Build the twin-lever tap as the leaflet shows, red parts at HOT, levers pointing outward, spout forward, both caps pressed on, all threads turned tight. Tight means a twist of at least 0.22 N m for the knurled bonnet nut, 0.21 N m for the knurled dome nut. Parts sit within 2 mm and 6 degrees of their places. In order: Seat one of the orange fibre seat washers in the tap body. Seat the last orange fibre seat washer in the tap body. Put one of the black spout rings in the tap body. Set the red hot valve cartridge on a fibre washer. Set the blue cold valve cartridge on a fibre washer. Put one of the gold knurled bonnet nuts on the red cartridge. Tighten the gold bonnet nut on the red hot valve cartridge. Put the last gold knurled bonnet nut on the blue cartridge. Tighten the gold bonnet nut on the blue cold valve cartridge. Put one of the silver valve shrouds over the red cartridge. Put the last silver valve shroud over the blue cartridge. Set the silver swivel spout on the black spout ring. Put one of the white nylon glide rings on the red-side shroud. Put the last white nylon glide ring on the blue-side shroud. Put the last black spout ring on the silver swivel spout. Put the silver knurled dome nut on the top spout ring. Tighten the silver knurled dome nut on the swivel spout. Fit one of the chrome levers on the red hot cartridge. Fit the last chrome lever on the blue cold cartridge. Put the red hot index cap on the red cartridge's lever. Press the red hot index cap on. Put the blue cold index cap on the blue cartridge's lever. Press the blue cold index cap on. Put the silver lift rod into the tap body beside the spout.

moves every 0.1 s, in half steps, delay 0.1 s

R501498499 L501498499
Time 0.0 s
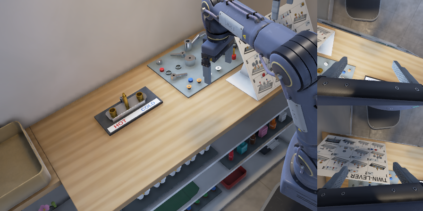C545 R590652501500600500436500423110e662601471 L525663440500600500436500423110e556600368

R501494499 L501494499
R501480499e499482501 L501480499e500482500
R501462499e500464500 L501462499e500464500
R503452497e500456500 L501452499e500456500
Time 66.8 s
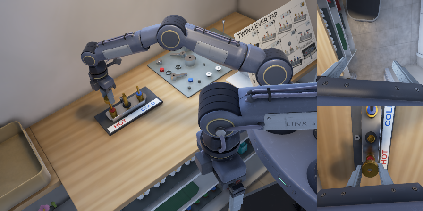C545 R418714474500600500568500427039e493636462 L512649332500600500536500407110e590587324

hold
hold
R501506499
R501514499
R503520497
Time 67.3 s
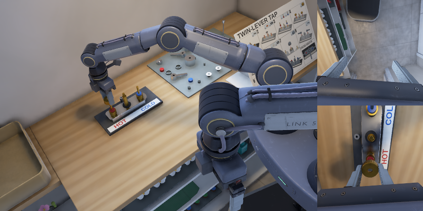C545 R417716474500600500568500427039e492637462 L512650332500600500536500407110e590587324

R503518497
R503516500
R503514500
R503508500
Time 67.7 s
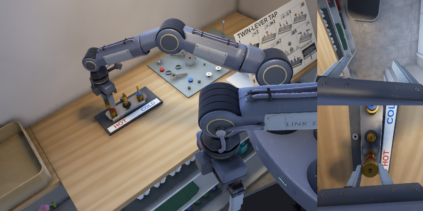C545 R417721474500600500568500427039e492639462 L512650332500600500536500407110e590587324

hold
hold
hold
R503508497
R503518497
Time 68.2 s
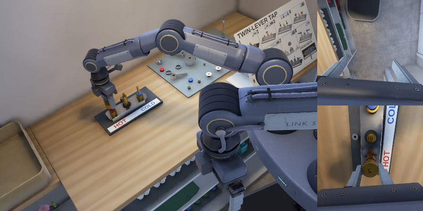C545 R417722474500600500568500427039e492639462 L512649332500600500536500407110e590587324

R503526500
R503526500
R503522500
R503514500
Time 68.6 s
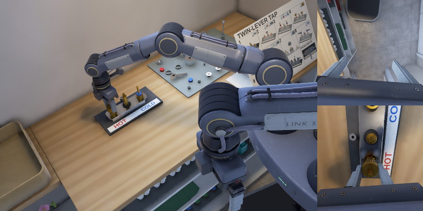C545 R417728474500600500568500427039e491642462 L512650332500600500536500407110e590587324

R503506500
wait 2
R503504500
R503502500
R504500501
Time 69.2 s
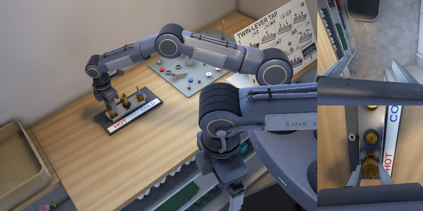C545 R417728474500600500568500427039e490643462 L512650332500600500536500407110e590587324

hold
R503500503
R501500501
R500500500
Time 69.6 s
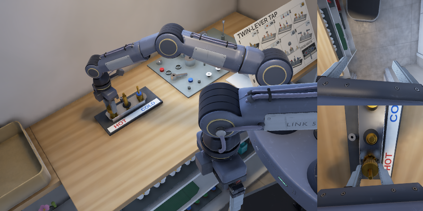C545 R417728474500600500568500427039e490643462 L512649332500600500536500407110e590587324

hold
R500500497
R501500496
R503500497
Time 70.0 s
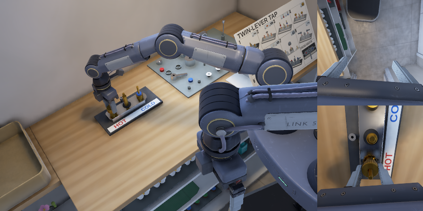C545 R417728474500600500568500427039e490643462 L512649332500600500535500407110e590587324

R506500497
hold
R506500500
hold
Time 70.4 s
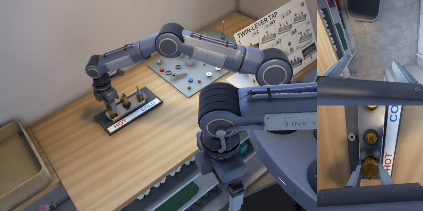C545 R417728474500600500568500427039e491642462 L512650332500600500536500407110e590587324

R504500501
hold
R503500500
R503502500
R503504500
R503506500
hold
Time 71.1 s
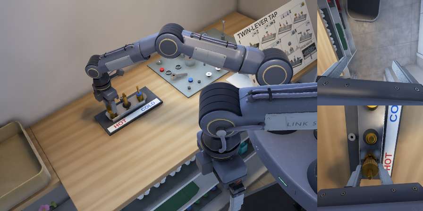C545 R417728474500600500568500427039e490643462 L512650332500600500536500407110e590587324

hold
R503504500
R503502500
R503500503
R504500504
R502500504
R500500503
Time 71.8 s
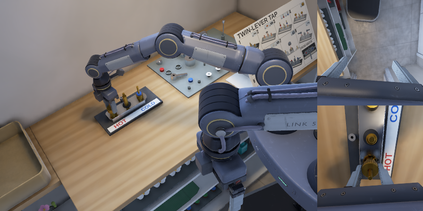C545 R417728474500600500568500427039e490643462 L512650332500600500536500407110e590587324

R499496501
R496496499
R497496497
R498496496
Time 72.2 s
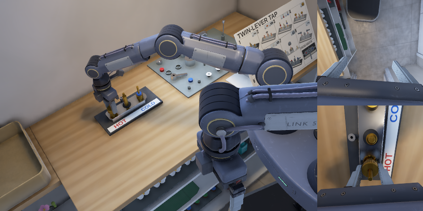C545 R418729474501600500568499427039e490644462 L512649332500600500535500407110e590587324

R501494496
R504494496
R506494497
R506494500
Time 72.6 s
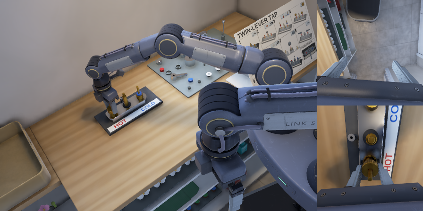C545 R418729474500600500568500427039e491642462 L512650332500600500536500407110e590587324

R504494501
hold
R503494500
R501494499
R501496499
R501498499
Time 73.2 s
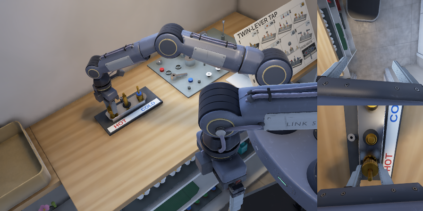C545 R418729474500600500568500427039e490643462 L512649332500600500536500407110e590587324

hold
hold
R501498499500542500500
R501498499500584500500
R501498499501600501500
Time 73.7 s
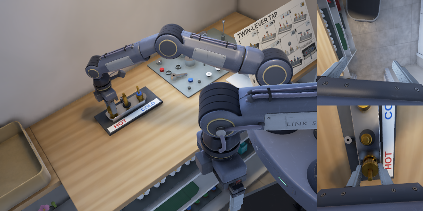C545 R418729474500600500535500406039e490643461 L512649332500600500536500407110e590587324

R501498499501604501500
R501498499500602500500
R501498499500604500500
R501498499500604500500
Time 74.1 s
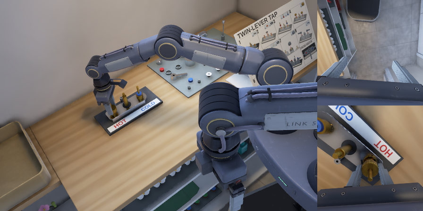C545 R418729474500600500469500405039e490643459 L512649332500600500536500407110e590587324

R501498499500602500500
R501498499500602500500
R501498499500600500500
R501498499500602500500
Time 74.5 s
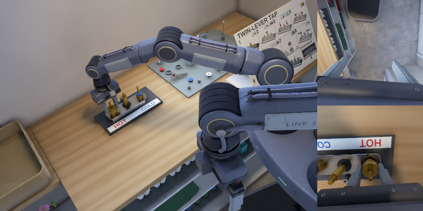C545 R418729474500600500413500451039e489643456 L512649332500600500536500407110e590587324

R501498499500604500500
R501498499500604500500
R501498499500602500500
R501498499500602500500
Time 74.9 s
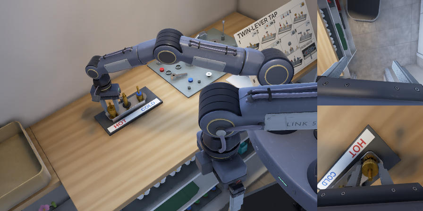C545 R418729474500600500406500535039e489643454 L512649332500600500536500407110e590587324

R501498499500602500500e494510483
R501498499500604500500
R501498499500602500500
R501498499500602500500
